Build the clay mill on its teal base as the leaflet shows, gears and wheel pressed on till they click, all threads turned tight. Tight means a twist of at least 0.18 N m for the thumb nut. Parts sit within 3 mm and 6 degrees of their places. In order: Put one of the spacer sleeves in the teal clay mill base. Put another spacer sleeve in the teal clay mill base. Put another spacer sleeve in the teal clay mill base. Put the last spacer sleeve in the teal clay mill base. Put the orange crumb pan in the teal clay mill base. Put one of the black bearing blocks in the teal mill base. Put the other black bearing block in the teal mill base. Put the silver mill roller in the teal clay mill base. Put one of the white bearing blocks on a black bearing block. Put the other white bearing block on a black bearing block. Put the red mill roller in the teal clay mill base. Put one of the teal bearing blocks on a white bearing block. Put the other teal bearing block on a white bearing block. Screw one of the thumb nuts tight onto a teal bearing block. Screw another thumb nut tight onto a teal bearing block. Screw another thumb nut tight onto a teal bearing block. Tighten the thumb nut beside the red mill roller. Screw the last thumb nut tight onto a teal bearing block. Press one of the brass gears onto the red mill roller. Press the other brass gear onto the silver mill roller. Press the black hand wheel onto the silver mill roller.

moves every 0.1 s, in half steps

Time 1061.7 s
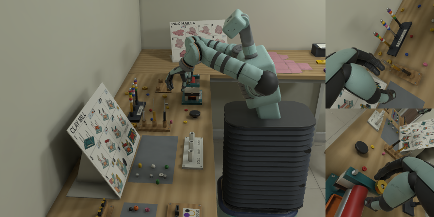C525 R534665686500600500465500406039t513515604i520563605m506570606e550638779 L515639596500600500586500449040t512487604i520434605m505434605e595617550

R488498488m498487497
R483498491500494500500m499488497
R487498495500488502500
R494498499500498502500m500496499
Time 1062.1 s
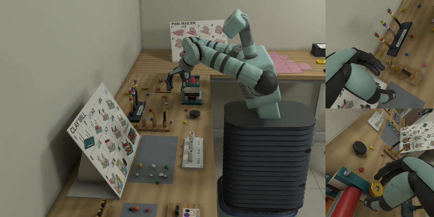C525 R531665683500600500469500405033t513515604i520563605m504558604e548639776 L514639596500600500586500449040t512487604i520434605m505434605e595617550

R500496500500510500500m500499500
R504496501500510500500m501505501
Rm501506501
Rm501506501
